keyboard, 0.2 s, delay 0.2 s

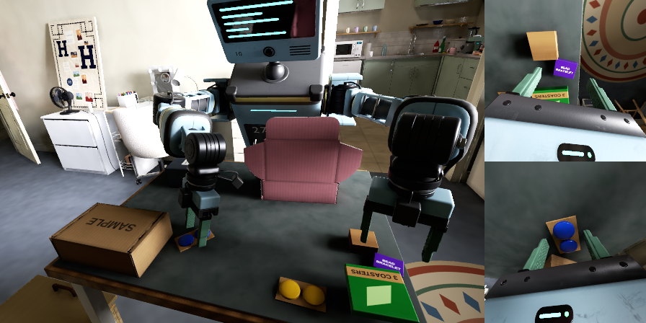R -136 394 452, -22 97 -13, 51 0 -86, 68. L 261 346 338, 0 100 0, 85 0 -52, 88. Base. Camera 419, -3 43 90, 100 6 0

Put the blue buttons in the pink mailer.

R> f1 x23
